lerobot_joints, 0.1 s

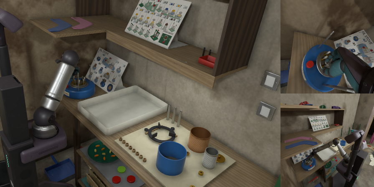R joints -21 39 39 80 -33 34 13, 470 473 147, 0 0 -100, 57 82 0, 10, tips 15 29 124, 15 65 126, 7 43 74, -10 40 65, -22 39 60. Torso joints 566. Base. Camera -363 -1188 1008, 61 64 -46, 75 -65 9
{"j1.pos": -20.8, "j2.pos": 38.7, "j3.pos": 39.5, "j4.pos": 80.1, "j5.pos": -33.2, "j6.pos": 33.6, "j7.pos": 12.7, "grip.pos": 10, "thumb_x.pos": 15.0, "thumb_y.pos": 29.1, "thumb_z.pos": 124.5, "index_x.pos": 15.0, "index_y.pos": 64.5, "index_z.pos": 125.6, "middle_x.pos": 6.7, "middle_y.pos": 43.1, "middle_z.pos": 73.8, "ring_x.pos": -10.1, "ring_y.pos": 40.4, "ring_z.pos": 65.5, "little_x.pos": -21.5, "little_y.pos": 39.2, "little_z.pos": 59.5, "t1.pos": 566.2, "forward.pos": 0.0, "left.pos": 0.0, "turn_left.pos": 0.0}

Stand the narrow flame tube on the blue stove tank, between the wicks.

{"j1.pos": -24.1, "j2.pos": 33.0, "j3.pos": 37.5, "j4.pos": 87.8, "j5.pos": -33.8, "j6.pos": 30.6, "j7.pos": 19.2, "grip.pos": 11, "thumb_x.pos": 15.0, "thumb_y.pos": 29.2, "thumb_z.pos": 124.5, "index_x.pos": 14.9, "index_y.pos": 65.0, "index_z.pos": 125.8, "middle_x.pos": 6.7, "middle_y.pos": 43.2, "middle_z.pos": 74.1, "ring_x.pos": -10.2, "ring_y.pos": 40.1, "ring_z.pos": 65.3, "little_x.pos": -21.3, "little_y.pos": 39.2, "little_z.pos": 59.7, "t1.pos": 566.2, "forward.pos": -0.1, "left.pos": 0.1, "turn_left.pos": 0.0}
